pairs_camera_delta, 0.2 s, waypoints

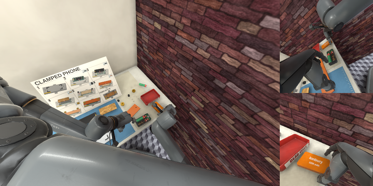R 163 127 716, -23 31 92, 82 -44 36, 44, tips 17 5 124, 27 87 125, 6 44 74, -13 40 66. L -75 186 597, -2 54 84, -73 57 -38, 41, tips 17 -7 124, 27 -86 125, 6 -44 75, -13 -40 67. Base. Head 12 56. Camera 1506, 0 -56 -83

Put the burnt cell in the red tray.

R: position x=+0 y=-17 z=-25 rotation rx=+0.0 ry=-0.2 rz=-0.3 grip=+1 thumb thumb_x=+0 thumb_y=-1 thumb_z=+0 index index_x=+0 index_y=+1 index_z=+0 middle middle_x=+0 middle_y=+0 middle_z=+0 ring ring_x=+0 ring_y=+0 ring_z=+1 | L: position x=+6 y=-1 z=+3 rotation rx=+0.0 ry=+0.3 rz=+0.2 grip=-1 thumb thumb_x=+0 thumb_y=+0 thumb_z=+0 index index_x=+0 index_y=+0 index_z=+1 middle middle_x=+0 middle_y=+0 middle_z=+0 ring ring_x=+0 ring_y=+0 ring_z=+0 | base forward=+0 left=+0 turn_left=+0.0 | head pan=-0.1 tilt=+0.0
